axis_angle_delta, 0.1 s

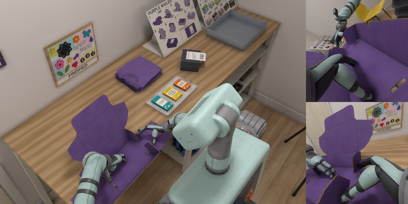R 440 -130 842, -3 87 -50, 100 4 0, 81, tips 13 -10 103, 18 90 104, 3 89 105. L 446 38 813, 6 -3 -100, -4 100 -3, 81, tips 13 9 103, 18 -88 104, 3 -88 105. Base. Camera -118 451 1974, 45 -52 -73, -76 -65 0

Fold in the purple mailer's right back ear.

right position: 0.2 3.5 -0.2; rotation: 0.46 0.33 0.82 0.4; thumb: 0.0 0.0 0.0; index: 0.0 -0.1 0.1; middle: 0.0 0.0 0.0
left position: 0.0 0.0 -0.9; rotation: 0.01 1.00 0.08 0.3; thumb: 0.1 -0.4 0.1; index: 0.0 -0.1 0.0; middle: -0.1 -0.2 0.1
base: 0.0 0.0 0.0
